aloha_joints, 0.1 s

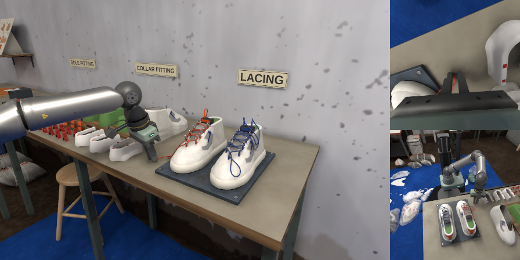R joints -74 52 -97 93 54 78 -8, 558 149 16, 27 -7 -96, 25 97 0, 13. Torso joints 245. Base. Camera 69 -349 374, 77 52 -36, 56 -83 0
[-1.294, 0.907, -1.697, 1.620, 0.938, 1.364, -0.142, 0.12, 0.245, 0.000, 0.000, 0.000]

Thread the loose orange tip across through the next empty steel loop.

[-1.292, 0.908, -1.697, 1.616, 0.938, 1.367, -0.137, 0.12, 0.245, 0.000, 0.000, 0.000]
